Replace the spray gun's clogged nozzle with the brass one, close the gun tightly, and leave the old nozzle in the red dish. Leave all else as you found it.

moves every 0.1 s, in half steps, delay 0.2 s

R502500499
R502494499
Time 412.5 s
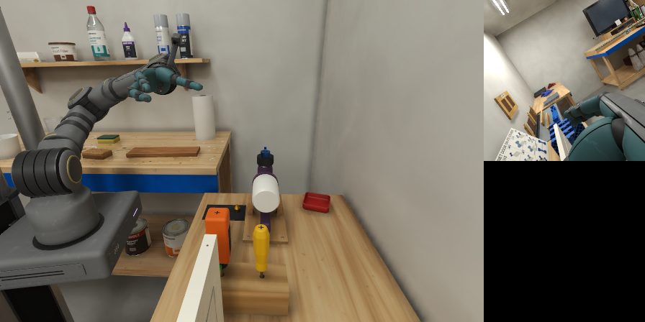C523 R473515354575520437436499423081t513490603i518589604m503590605e385532432

R502480499e500482500
R502462496e500462500
R502446496e500446500
R502440496e502442499
R502440499e502444499
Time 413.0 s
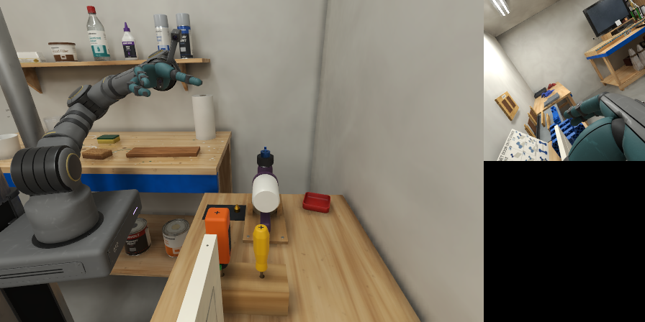C523 R473512354575520437436499423081t513490603i518589604m503590605e385530432

R502450499e500448500
R502468499e498462501
hold
hold
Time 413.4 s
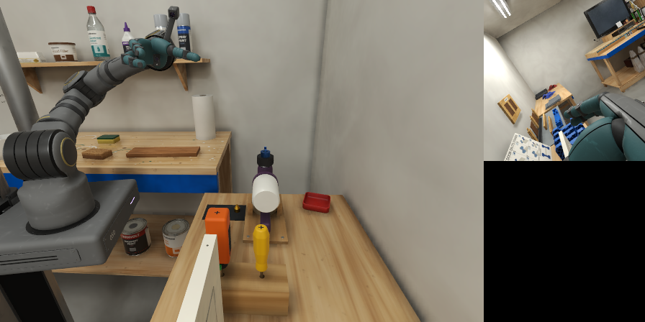C523 R473502354575520437436499423081t513490603i518589604m503590605e385520432

hold
hold
B505503493
B517510479
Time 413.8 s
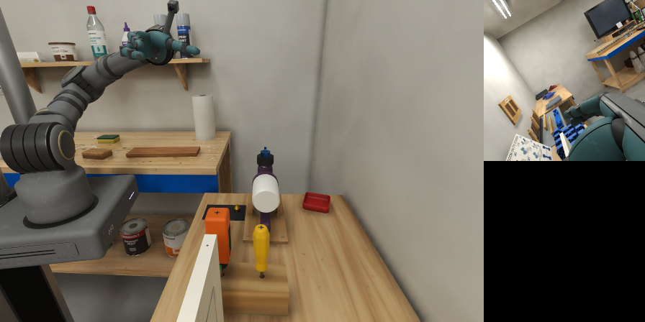C523 R473500354575520437436498423081t513490603i518589604m503590605e385518432

B531517463
B540522452
B542523449
B536520455
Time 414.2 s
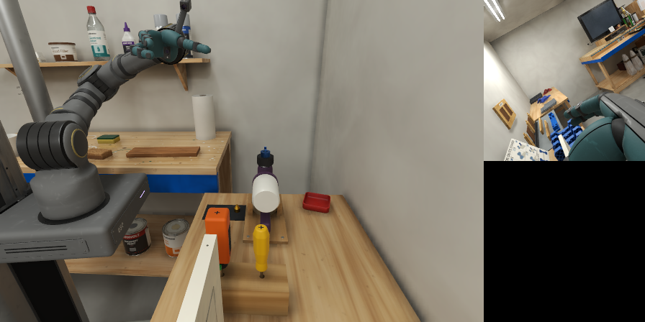C523 R479500352570520431430499429081t513490603i518589604m503590605e395518436

B525513469
hold
R493498493
hold
